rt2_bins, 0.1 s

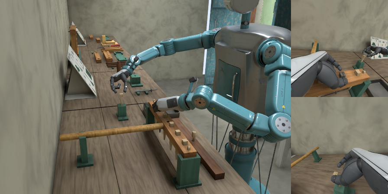R 662 -133 145, 0 83 -56, 100 0 0, 18, tips 15 24 125, 15 70 126, 6 43 74. L 530 132 147, -1 -81 -59, -100 1 1, 17, tips 15 -25 124, 16 -69 125, 6 -44 74. Base. Camera 844 1089 594, -23 -90 -37, -97 25 0

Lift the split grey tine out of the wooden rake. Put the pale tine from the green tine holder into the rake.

0 128 130 125 128 128 128 207 128 128 128 128 128 128 128 128 128 128 128 128 129 127 128 210 128 128 128 128 128 128 128 128 128 128 128 128
